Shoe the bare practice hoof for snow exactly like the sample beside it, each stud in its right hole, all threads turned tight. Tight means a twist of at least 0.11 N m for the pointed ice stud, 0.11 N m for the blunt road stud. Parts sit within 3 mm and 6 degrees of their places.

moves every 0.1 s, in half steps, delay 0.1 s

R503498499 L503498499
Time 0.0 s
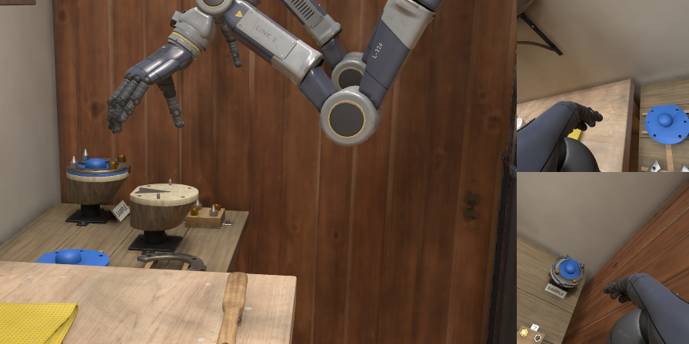C514 R469533666496600497402496521096t515488623i521606624m504606625r487607622l472604602e549540663 L448552560496600503588502548096t515512623i521394624m504394625r487393622l472396602e536545550

R503504499 L503504499
R503518499e500518500 L503518499e497518501
R503534499e497536501 L503534499e497536501
R501544498e500544500 L501546498e500544500
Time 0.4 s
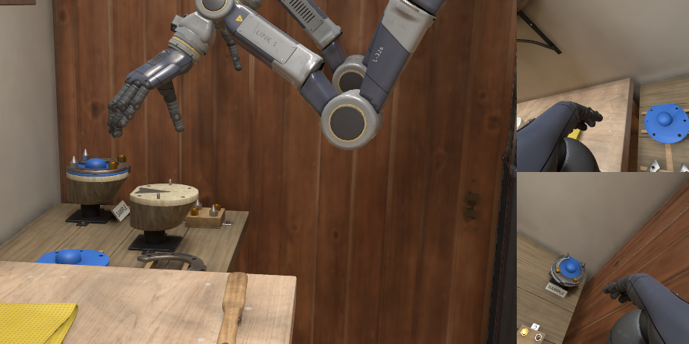C514 R469537666496600497402496521096t515488623i521606624m504606625r487607622l472604602e550541663 L449555560496600503588502548096t515512623i521394624m504394625r487393622l472396602e536547550

R501546498e504544497 L501548498e503542499
R503544499e503542499 L503546499e503540499
R503540499e500540500 L503538499e498538499
R503534499e497536501 L503532499e495536502
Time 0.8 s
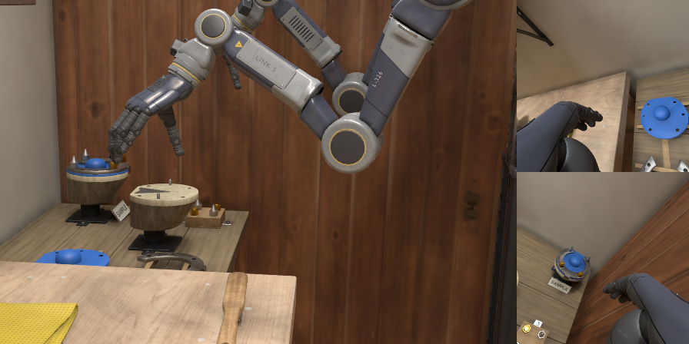C514 R469547666496600497402496521096t515488623i521606624m504606625r487607622l472604602e550551663 L448566560496600503588502548096t515512623i521394624m504394625r487393622l472396602e537557550

R503520499e489530503 L503520499e491532504
hold
hold
hold
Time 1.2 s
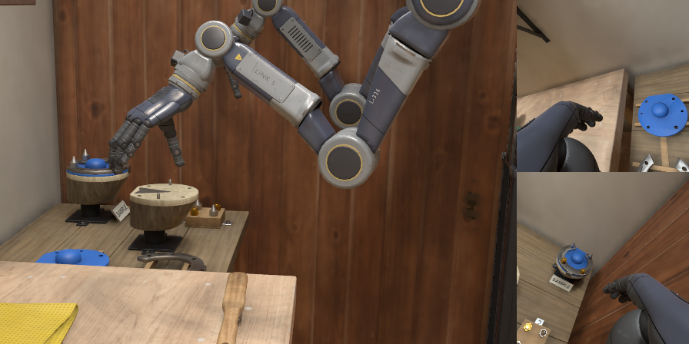C514 R469551666496600497402496521096t515488623i521606624m504606625r487607622l472604602e549558663 L448569560496600503588502548096t515512623i521394624m504394625r487393622l472396602e535563550

hold
hold
hold
Li498500500m500512501r500507501l500501500
Li496500500m500543488r500533498l502518507
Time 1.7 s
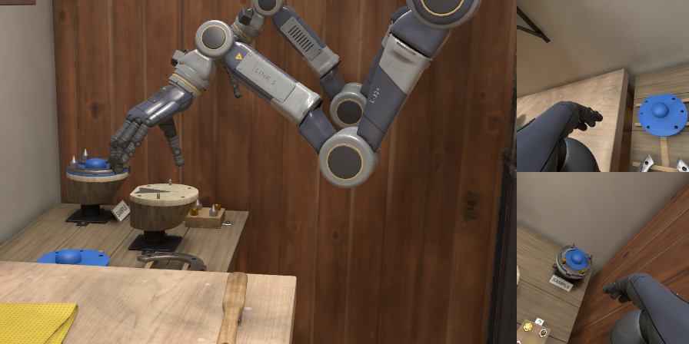C514 R469551666496600497402496521096t515488623i521606624m504606625r487607622l472604602e549557663 L448569560496600503588502548096t515512623i521394624m504394625r487393622l472396602e536563550

Li495500500m501558464r502561474l505549500
Lm502543455r502554453l507562474
Li498500500m502519466r504530452l505543455
Lr502507473l503515462
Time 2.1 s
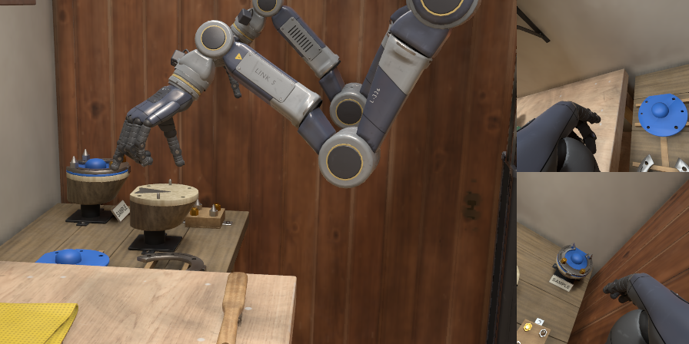C514 R469551666496600497402496521096t515488623i521606624m504606625r487607622l472604602e549557663 L448569560496600503588502548073t515512623i516396624m505452593r489453597l475446601e536563550

Lm500502493l501500480
Lm500501495r500500495
L490506502504498502500t500493501i500507501l501500496
L469522509508496506500t500488501i500511501l500500498
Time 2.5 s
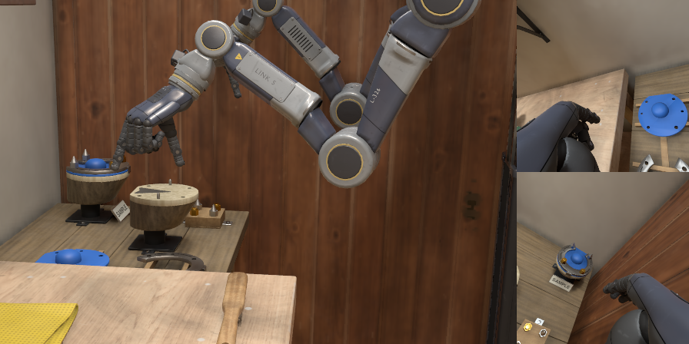C514 R469551666496600497402496521096t515488623i521606624m504606625r487607622l472604602e549557663 L448569560496600503588502548072t515512623i515395624m506456576r490460569l479461561e536563550

L446538513515494510500t500487501i500513501r500500499
R501500498 L429552520520492513500t500487500i500513500
L419558521522492514500t500496501i500506501r500500499
L417560522523490516500t500484500i500517500m500500498r500500498l500500498
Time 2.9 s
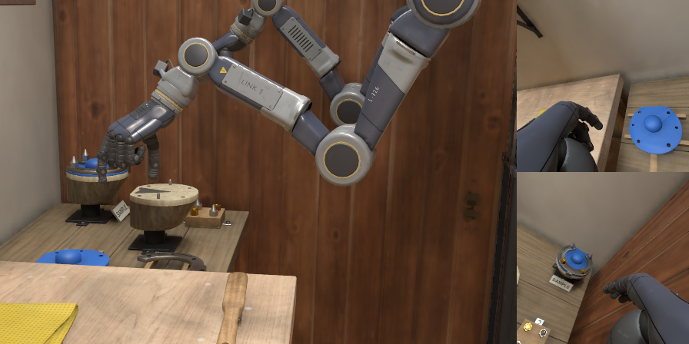C514 R469551666496600497402496521096t515488623i521606624m504606625r487607622l472604602e549557663 L437577564490599513585502552049t515498624i516410625m506457574r490460567l479461560e533562551

L417558522525490517500t500497500i500503500m500499500r500500499l501500500
L419560521525490517500t501484499i501514499m500500498r500499498l500500499
L430566518523490516500t500504500i500494500m500500501r500500501l500500501
L449574512521490515500r500500501
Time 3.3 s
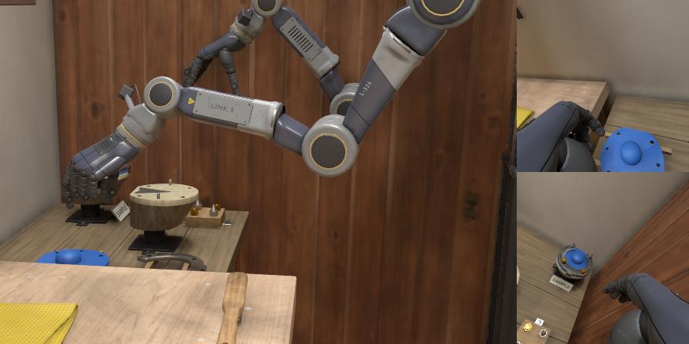C514 R469551666496600497402496521096t515488623i521606624m504606625r487607622l472604602e549557663 L417591569478593529581501559034t515488625i516421626m506456573r490460565l479461559e527558552

L470572507519490515500
L487556503517494511500
L498536499510496507500
L504516497
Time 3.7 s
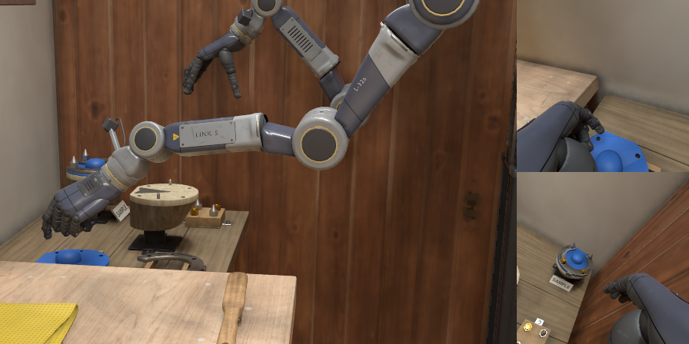C514 R469551666496600497402496521096t515488623i521606624m504606625r487607622l472604602e549557663 L409606572467586540577500563041t515492625i515415626m506456574r490460566l479461559e524555552

hold
hold
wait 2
R503498499
L504496497
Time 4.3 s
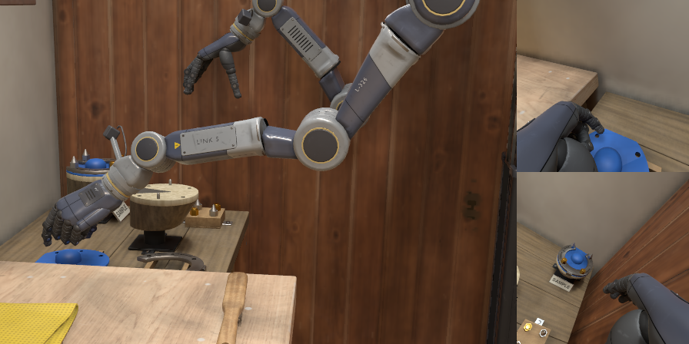C514 R469551666496600497402496521096t515488623i521606624m504606625r487607622l472604602e549557663 L409608572466585541577500564041t515492625i515415626m506456574r490460566l479461559e524556552

hold
hold
hold
L502516501
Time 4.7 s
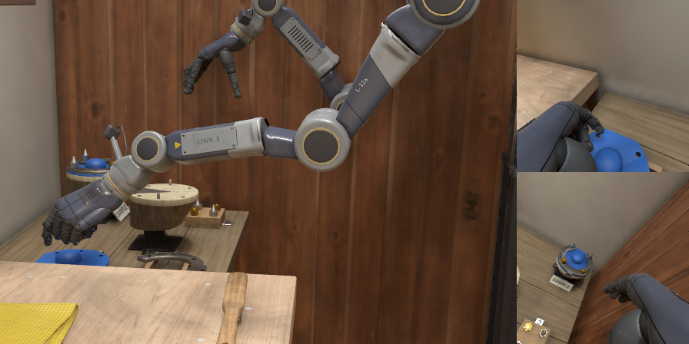C514 R469551666496600497402496521096t515488623i521606624m504606625r487607622l472604602e549557663 L409608572466585541577500564041t515492625i515415626m506456574r490460566l479461559e524556552

L502536501
L503538499
L503530499
L503516499
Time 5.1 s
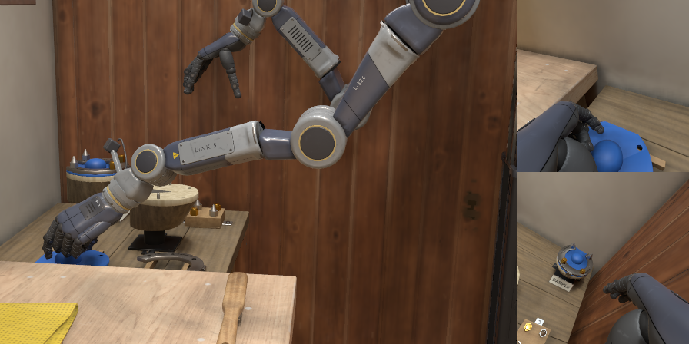C514 R469551666496600497402496521096t515488623i521606624m504606625r487607622l472604602e549557663 L409615572466585541577500564041t515492625i515415626m506456574r490460566l479461559e523555552

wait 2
Lt500498500i500503500
Lt500497500i500504500
hold
Lt500498500i500504500
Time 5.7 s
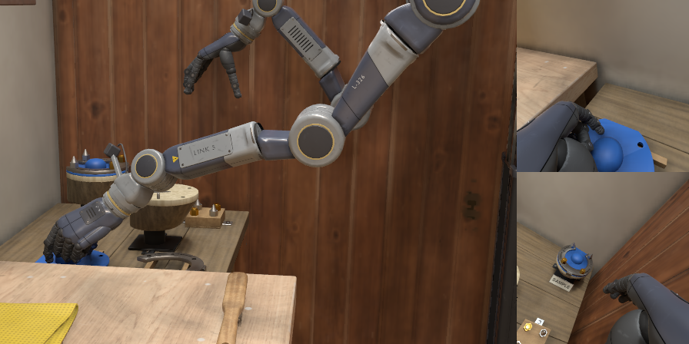C514 R469551666496600497402496521096t515488623i521606624m504606625r487607622l472604602e549557663 L409616572466585541577500564038t515490625i515418626m506456574r490460566l479461559e522554552

Lt500497500i500505500
hold
Lt500497500i500505500
Lt500497500i500506500
Lt500496500i500506500
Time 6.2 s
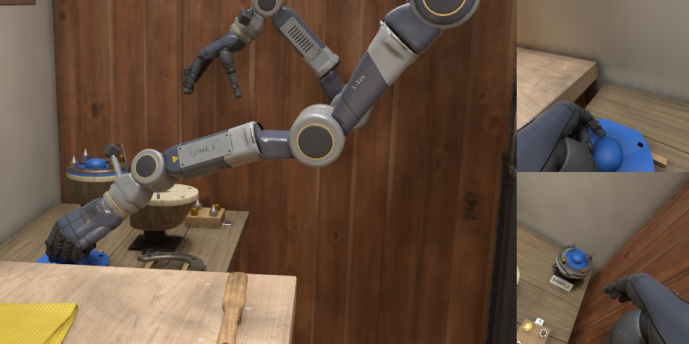C514 R469551666496600497402496521096t515488623i521606624m504606625r487607622l472604602e549557663 L409616572466585541577500564032t515487625i515423626m506456574r490460566l479461559e522554552

Lt500495500i499506500
Lt500497499i500504499
Lt501491499i501510498m500500498r500499498l500500499
Lt501485497i502516496m500500497r500500497l501500497
Lt501482497i502518496m500500497
L503494499t501481496i502519495m500500497r500500497l501499497
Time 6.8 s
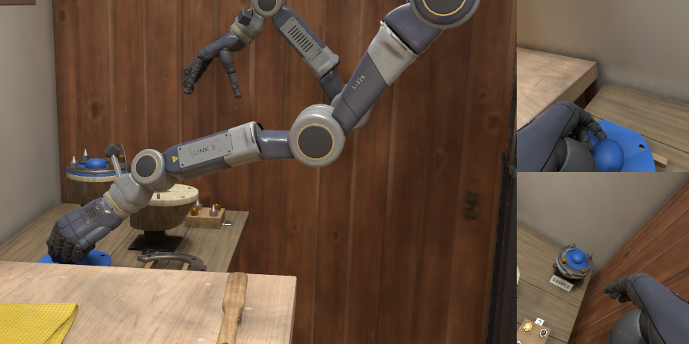C514 R469551666496600497402496521096t515488623i521606624m504606625r487607622l472604602e549557663 L409616572466585541577500564027t515484625i515429625m506456572r490460564l479461558e522554552

L504482500t501481497m500500497r500500497
L508466502m500500497r500500497l500500498
L518454505m500500497r500500497l500500498
L529446508
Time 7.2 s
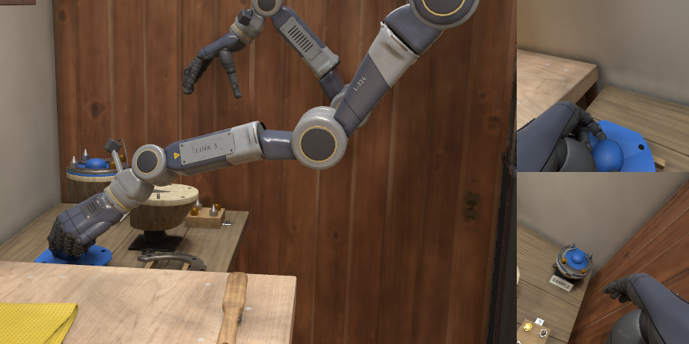C514 R469551666496600497402496521096t515488623i521606624m504606625r487607622l472604602e549557663 L409613572466585541577500564026t515484624i515429625m506456569r490460561l479460555e524556552

L537434512m500500497r500499497l500499498
L544426516
L547426518m500500497l500499498
L549430518m500499498r499499499
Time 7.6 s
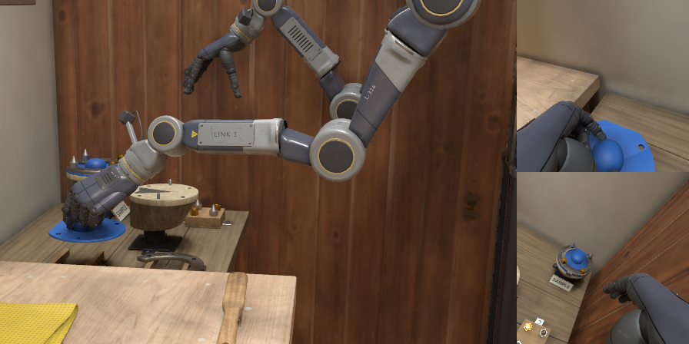C514 R469551666496600497402496521096t515488623i521606624m504606625r487607622l472604602e549557663 L417599575466585541576500564026t515484624i515429625m506456565r491459558l479459553e532561553

L553442520
L554456521
L558472523m500499499r500499499l500499499
L561482522500502500500
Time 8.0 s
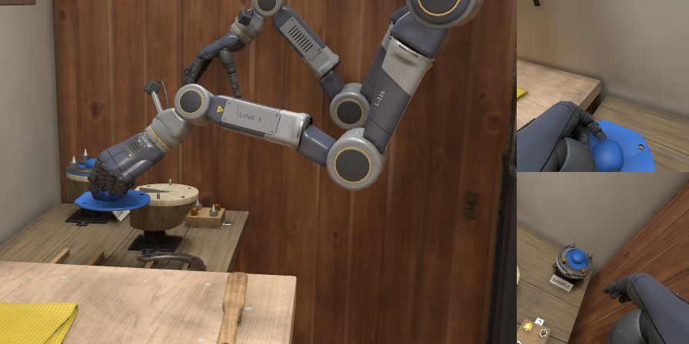C514 R469551666496600497402496521096t515488623i521606624m504606625r487607622l472604602e549557663 L428586580466584541577500564027t515484624i515429625m506455563r490459557l478459551e540564553

L559488521
L555490519
L544492516
L532496512
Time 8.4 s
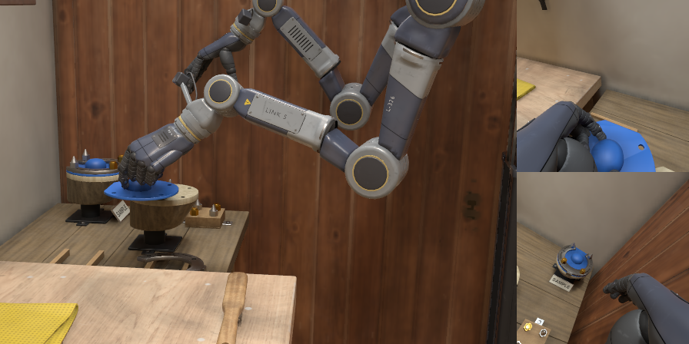C514 R469551666496600497402496521096t515488623i521606624m504606625r487607622l472604602e549557663 L441583584466584541577500564027t515484624i515429625m506455562r490458556l478458551e548568551

L517498506
hold
hold
hold
hold
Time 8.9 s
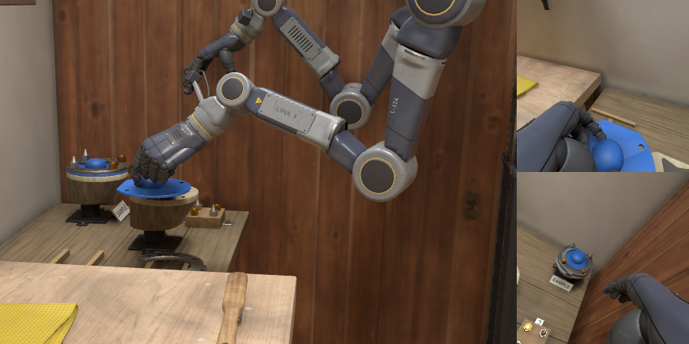C514 R469551666496600497402496521096t515488623i521606624m504606625r487607622l472604602e549557663 L445583586466585541577500564027t515484624i515429625m506455562r490458556l478458551e551568550

L503500524
L505502552
L506502571
L507502578499500497500
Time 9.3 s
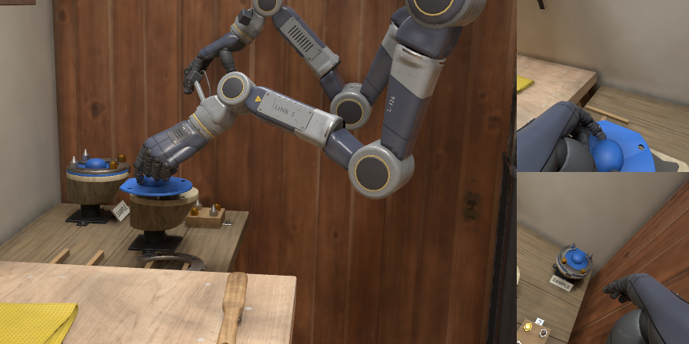C514 R469551666496600497402496521096t515488623i521606624m504606625r487607622l472604602e549557663 L445584594466585541577500564027t515484624i515429625m506455562r490458556l478458551e549568552

L507502573
L506502562
L505508543
L504512522
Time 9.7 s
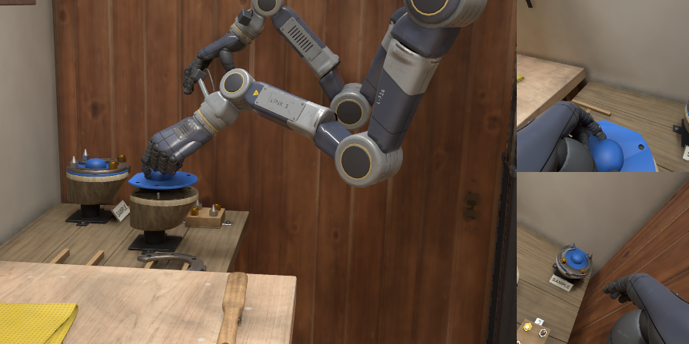C514 R469551666496600497402496521096t515488623i521606624m504606625r487607622l472604602e549557663 L446585609467585541577499564027t515484624i515429625m506455562r490458556l478458551e545565558

L502516505
L502518501
L504522497
L503518499
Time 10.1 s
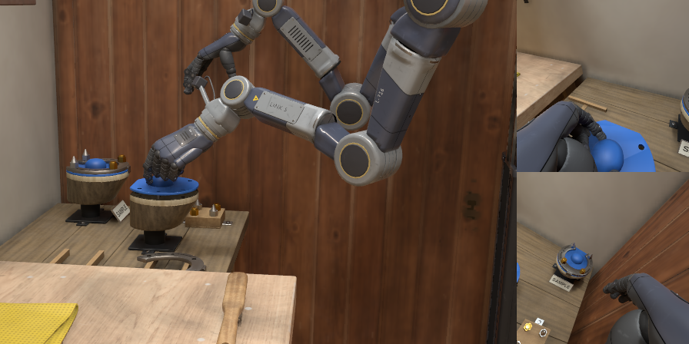C514 R469551666496600497402496521096t515488623i521606624m504606625r487607622l472604602e549557663 L447589611467585541577499564027t515484624i515429625m506455562r490458556l478458551e544565559

L501510498
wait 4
Lt500490499i501509498
Lt500499500i500500501
Lt500501500i500498500
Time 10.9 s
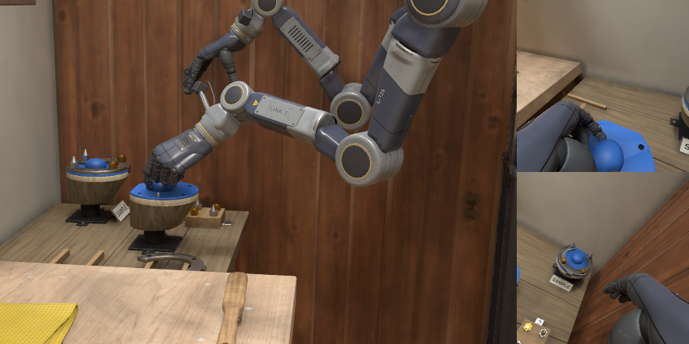C514 R469551666496600497402496521096t515488623i521606624m504606625r487607622l472604602e549557663 L447591611467585541577499564029t514485625i515427626m506455562r490458556l478458551e545565559

Lt500503500i500497500
Lt500504500i500497500
Lt500507500i500491500m500501503r500501502l500501501
Lt500503500i500491500m500502507r500503503l501503503
Lt501500500i500492499m500502507r500501506l500501504
Li500498500m500501507r500501504l500501503
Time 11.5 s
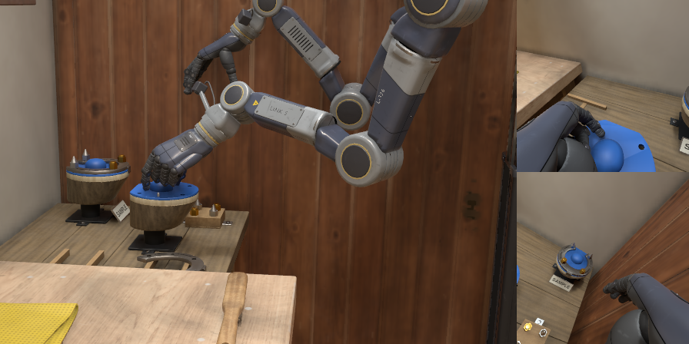C514 R469551666496600497402496521096t515488623i521606624m504606625r487607622l472604602e549557663 L447591611467585541577499564038t514491625i515419626m506456565r490459558l478459552e545565559

Lm500500505r500500503l501501506
L503488499t500499500r500500502
L503466499m500500502r500500502
L501456498m500500501r500500502
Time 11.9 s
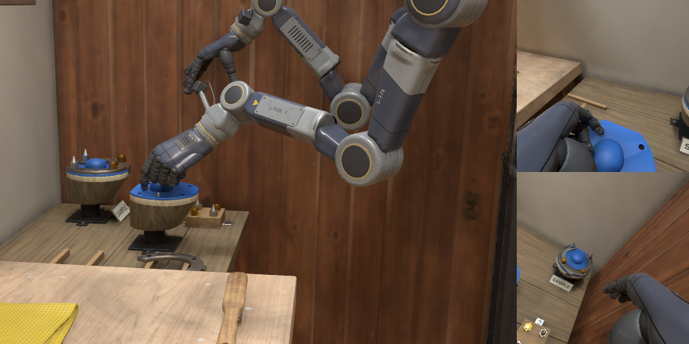C514 R469551666496600497402496521096t515488623i521606624m504606625r487607622l472604602e549557663 L447590611467585541577499564037t515489625i515417626m506457573r490460562l479461558e545565559

L501462498r500500502
L501476498r500500502
L503488499
hold
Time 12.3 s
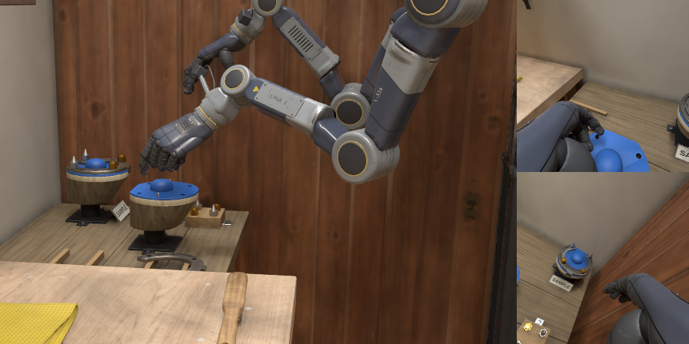C514 R469551666496600497402496521096t515488623i521606624m504606625r487607622l472604602e549557663 L447583611467585541577499564037t515489625i515417626m506457574r490460565l479461559e543564560

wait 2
Li501499500m500500501
Lt500505501i502493501m499499512
Lt500514501i505488501m499489532
Lt500520499i506482499m499461546
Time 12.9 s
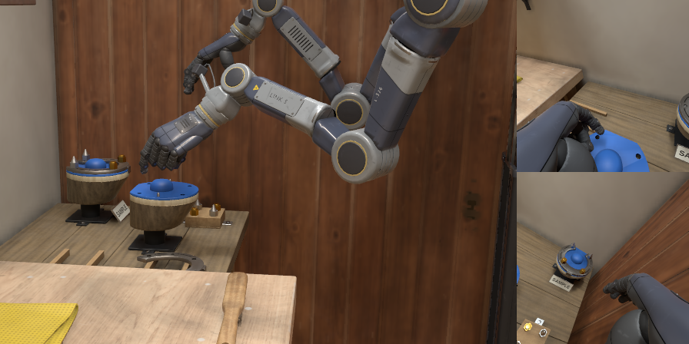C514 R469551666496600497402496521096t515488623i521606624m504606625r487607622l472604602e549557663 L447582611467585541577499564039t515490625i515415626m506457577r490460566l479461559e543564560

Lt500517497i506487498m501441537
Li504490498m501456519
L502498496m501475502
Lm500489499
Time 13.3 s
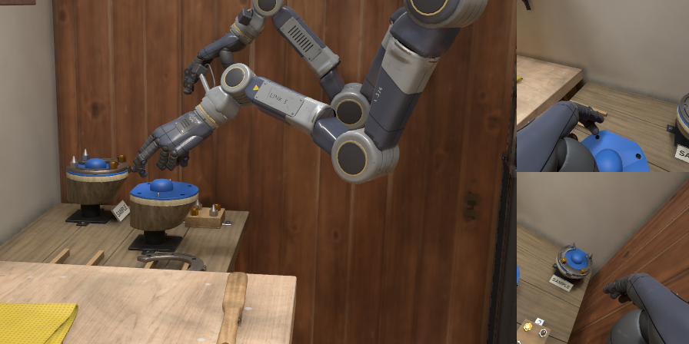C514 R469551666496600497402496521096t515488623i521606624m504606625r487607622l472604602e549557663 L447582611467585541577499564095t515510623i522397625m506404626r490460566l479461559e543564560

Lm500493499
Lt500498501i500502501m500501500
L509498487496504500500t500485502i500512501m500512500
L520498465490510502500t500483501i500514501m500512500
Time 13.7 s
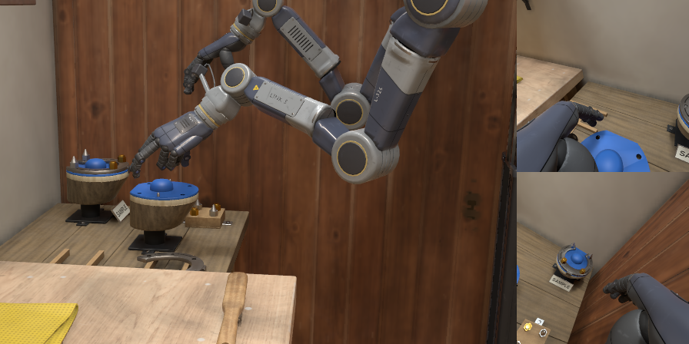C514 R469551666496600497402496521096t515488623i521606624m504606625r487607622l472604602e549557663 L447582611467585541577499564096t515512623i523394624m506395625r490460566l479461559e543564560

L531496444486518502500i501511500m500512500
L539494428481524502500t500491500i501510500m500512500
L543494421479526502500t500487500i500511500m500512500
L545496422477526501500t500487500i500511500m500512500
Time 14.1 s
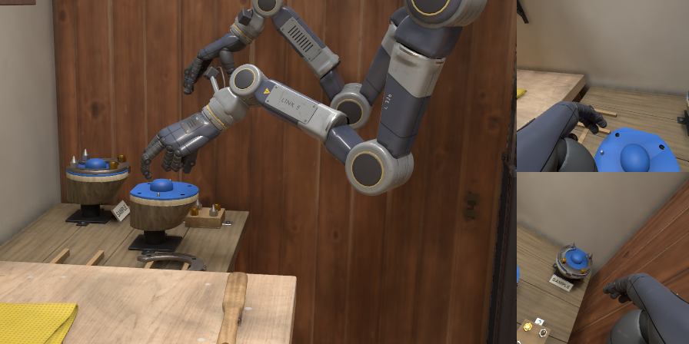C514 R469551666496600497402496521096t515488623i521606624m504606625r487607622l472604602e549557663 L453582600471589535584507553068t515494624i524410626m506411625r490460566l479461559e550568552

L543500425477526501500t500490500i500511500m500510500
L541508429477526501500t500498500i500501500m500502500
L539522433477526501500t501492499i499504499m500504499r500499498l500500498
L534538439476526503500t500501500i500502500m500501500r500500501l500500501
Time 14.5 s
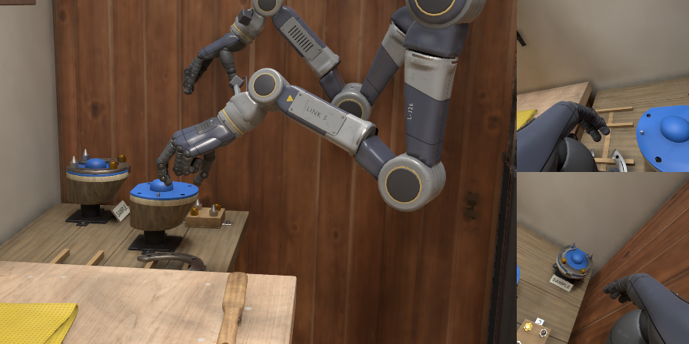C514 R469551666496600497402496521096t515488623i521606624m504606625r487607622l472604602e549557663 L462582583476594524593515533043t515482625i524423626m506424625r490460566l479461559e562571543

L529554448477526501500t500495499i500506499m500505499r500500499l500500499
L526566459479526502500t500502500i500502500m500501500r500500501l500500501
L520574470479526502500t500501500
L515574481479524502500
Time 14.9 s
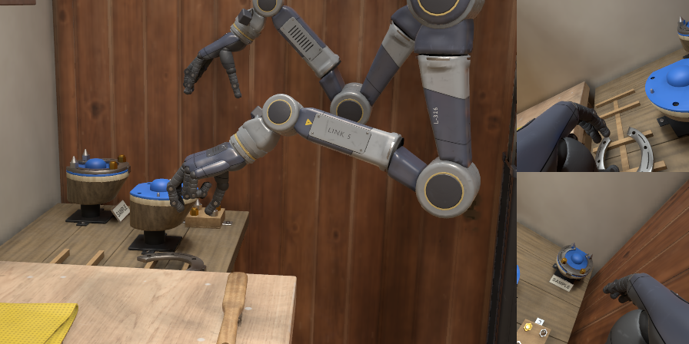C514 R469551666496600497402496521096t515488623i521606624m504606625r487607622l472604602e549557663 L469594571478597512597521510036t515478624i524427625m506427625r490460565l479461559e575571536

L508562488483520502500
L505544496488514501500
L503524499
L502508501497502501500
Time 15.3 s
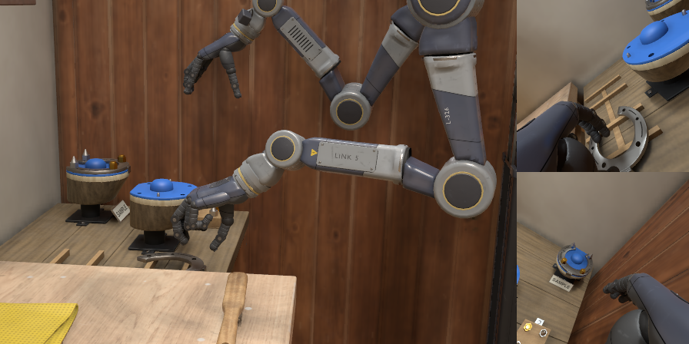C514 R469551666496600497402496521096t515488623i521606624m504606625r487607622l472604602e549557663 L470608567478597503597522492039t515480624i523426625m506426625r490460566l479461559e580570534

hold
hold
L503500499
L501514498
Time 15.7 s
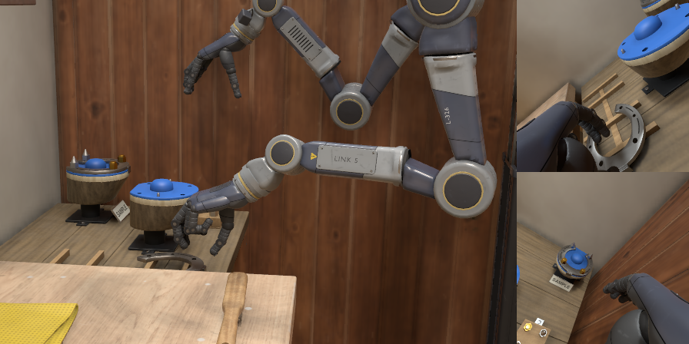C514 R469551666496600497402496521096t515488623i521606624m504606625r487607622l472604602e549557663 L471609568478597502597522491039t515480624i523426625m506426625r490460566l479461559e580570534

L501528498
L500530500502500501500
L502530501
L503526499
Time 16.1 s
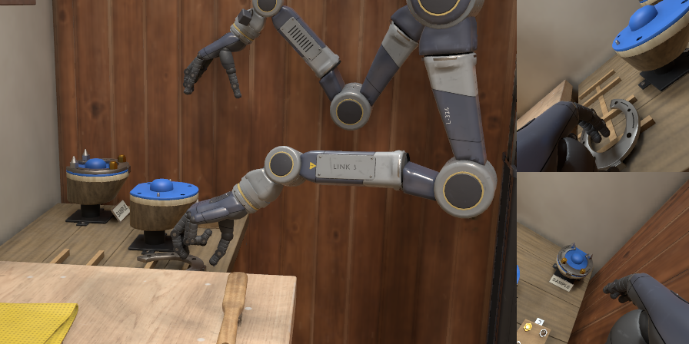C514 R469551666496600497402496521096t515488623i521606624m504606625r487607622l472604602e549557663 L470615568478597502597523491039t515480624i523426625m506426625r490460566l479461559e580570534

L503520499
L503510499
hold
hold
